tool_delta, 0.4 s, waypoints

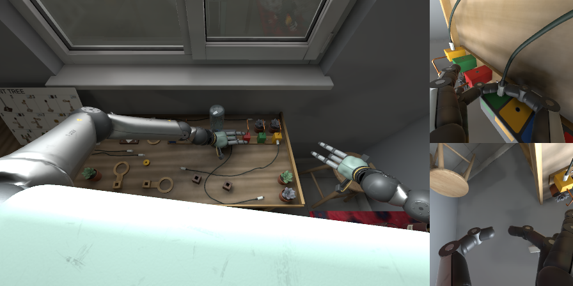R 501 616 265, 23 72 66, -89 -12 45, 21, tips 0 -20 129, 23 103 129, 0 19 131, -23 98 133. L 87 753 413, 68 70 23, -72 70 -2, 9, tips 0 15 129, 23 -77 145, 0 -12 132, -23 -78 145. Base. Camera 1556, 0 88 48, 100 0 0

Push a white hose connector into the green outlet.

R500500500500500500499t500499500i500500500m500500500r500505495 L501500500500500500517t500507500i500485492m500491498r500482489 B500500500
